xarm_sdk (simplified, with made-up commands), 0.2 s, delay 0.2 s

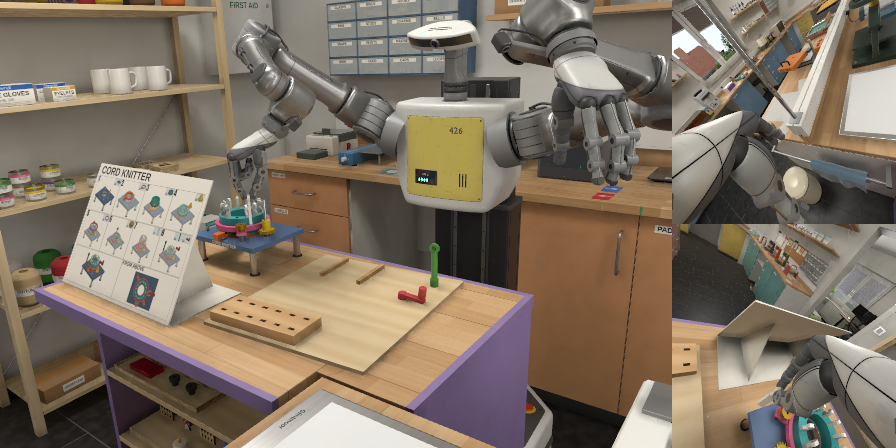R 587 -256 1055, 4 -4 -100, 70 -71 6, 0, tips 17 42 134, 18 59 135, 7 49 68, -11 47 60. L 681 465 1195, 0 0 -100, -72 -69 0, 104, tips 9 10 133, 25 -112 135, 6 -113 135, -11 -113 131. Base. Camera 1480 651 1362, -77 -57 -30, -58 81 -5
right.set_servo_cartesian([587.3, -255.9, 1055.2, 176.7, -0.3, 44.5])
right.set_gripper_position(0)
right.move_thumb(17.1, 41.8, 133.6)
right.move_index(18.5, 59.0, 134.5)
right.move_middle(7.1, 48.8, 68.1)
right.move_ring(-10.7, 46.9, 60.1)
left.set_servo_cartesian([681.2, 464.8, 1194.9, 179.9, 0.2, -46.0])
left.set_gripper_position(850)
left.move_thumb(8.8, 9.9, 133.1)
left.move_index(24.9, -112.4, 134.9)
left.move_middle(6.5, -112.6, 135.3)
left.move_ring(-11.3, -113.2, 131.3)
base.move(0.0, 0.0, 0.0)

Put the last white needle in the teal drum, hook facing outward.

right.set_servo_cartesian([539.8, -345.5, 1053.3, 175.7, 0.2, 26.2])
right.move_thumb(17.9, 51.2, 130.0)
right.move_index(19.3, 49.7, 131.2)
right.move_middle(7.0, 48.8, 68.0)
left.set_servo_cartesian([681.0, 463.6, 1195.7, 180.0, 0.2, -46.0])
base.move(-0.1, -0.1, 0.0)
